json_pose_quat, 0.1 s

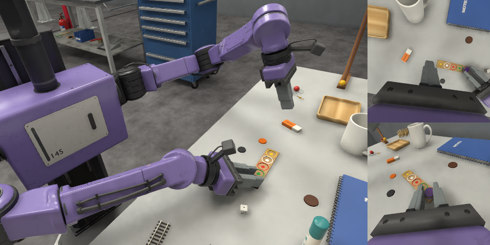R 566 263 22, 43 79 -43, 87 -48 -1, 24. L 539 439 140, 32 13 -94, 20 -98 -6, 0. Camera 761 -126 493, -61 53 -59, 69 72 -6
{"right": {"position": [0.566, 0.263, 0.022], "rotation": [0.272, -0.730, -0.429, -0.457], "gripper": 0.024}, "left": {"position": [0.539, 0.439, 0.140], "rotation": [0.048, -0.980, -0.094, -0.169], "gripper": 0.000}}

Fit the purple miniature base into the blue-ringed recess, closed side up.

{"right": {"position": [0.565, 0.260, 0.022], "gripper": 0.022}}
